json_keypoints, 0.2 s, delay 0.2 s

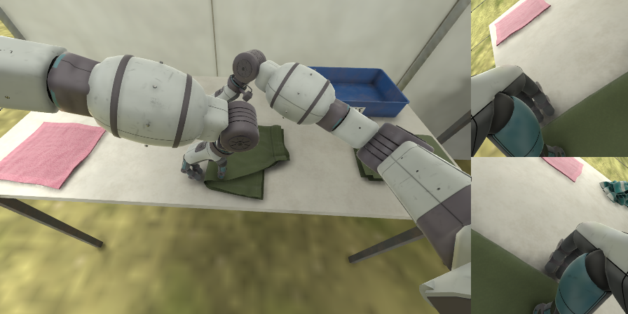R 766 -133 30, -3 -8 -100, 40 91 -9, 53, tips 22 21 153, 30 95 155, 6 95 154. L 569 -41 30, -3 -8 -100, -44 -89 9, 52, tips 21 -22 153, 30 -94 155, 6 -94 155. Base. Head -17 52. Camera 222 -22 537, 59 -18 -78, -29 -96 0
{"right": {"points": [770.4, -122.8, 150.0, 752.0, -166.1, 33.7, 780.9, -99.2, 27.2], "thumb": [21.5, 21.3, 153.3], "index": [29.7, 94.8, 154.9], "middle": [6.0, 94.9, 154.4]}, "left": {"points": [573.0, -31.5, 149.1, 553.4, -73.4, 32.7, 585.0, -9.1, 26.5], "thumb": [21.0, -21.7, 153.3], "index": [30.2, -93.9, 154.5], "middle": [5.5, -94.0, 155.0]}, "base": [0.0, 0.0, 0.000], "head": [-0.299, 0.901]}

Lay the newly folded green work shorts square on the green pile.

{"right": {"points": [769.8, -122.6, 147.3, 751.4, -165.9, 31.0, 780.4, -99.1, 24.5], "thumb": [21.6, 21.1, 153.3], "index": [29.7, 94.1, 154.9], "middle": [6.0, 95.6, 154.4]}, "left": {"points": [573.3, -32.0, 147.5, 553.8, -74.0, 31.1, 585.4, -9.7, 24.8], "thumb": [21.1, -22.0, 153.3], "index": [30.2, -93.5, 154.5], "middle": [5.6, -94.1, 154.9]}}
